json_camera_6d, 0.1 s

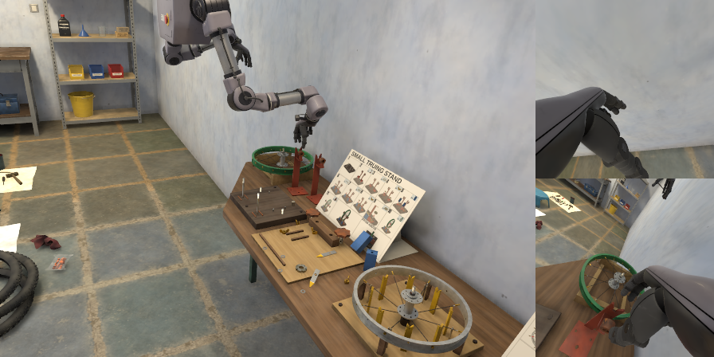R 149 -162 1852, -6 90 43, -28 -43 86, 56, tips 15 12 124, 24 84 125, 5 83 125, -11 40 66, -27 37 59. L -143 -639 2327, -6 90 43, -67 29 -69, 96, tips 15 12 123, 26 -105 124, 5 -106 125, -16 -106 122, -40 -102 103. Base. Camera 871, 6 -90 -42
{"right": {"position": [0.149, -0.162, 1.852], "rotation": [-0.957, 0.072, -0.280, -0.283, -0.425, 0.860], "gripper": 0.056, "thumb": [0.015, 0.012, 0.124], "index": [0.024, 0.084, 0.125], "middle": [0.005, 0.083, 0.125], "ring": [-0.011, 0.040, 0.066], "little": [-0.027, 0.037, 0.059]}, "left": {"position": [-0.143, -0.639, 2.327], "rotation": [0.744, 0.324, -0.585, -0.666, 0.285, -0.689], "gripper": 0.096, "thumb": [0.015, 0.012, 0.123], "index": [0.026, -0.105, 0.124], "middle": [0.005, -0.106, 0.125], "ring": [-0.016, -0.106, 0.122], "little": [-0.040, -0.102, 0.103]}, "base": [0.000, 0.000, 0.000]}

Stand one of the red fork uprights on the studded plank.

{"right": {"position": [0.149, -0.161, 1.852], "rotation": [-0.958, 0.070, -0.277, -0.279, -0.425, 0.861], "gripper": 0.059, "thumb": [0.015, 0.010, 0.124], "index": [0.024, 0.084, 0.125], "middle": [0.005, 0.083, 0.125], "ring": [-0.011, 0.040, 0.066], "little": [-0.027, 0.037, 0.060]}, "left": {"position": [-0.143, -0.639, 2.327], "rotation": [0.743, 0.324, -0.586, -0.667, 0.284, -0.689], "gripper": 0.096, "thumb": [0.015, 0.012, 0.123], "index": [0.026, -0.105, 0.124], "middle": [0.005, -0.106, 0.125], "ring": [-0.016, -0.106, 0.122], "little": [-0.040, -0.102, 0.103]}, "base": [0.000, 0.000, 0.000]}
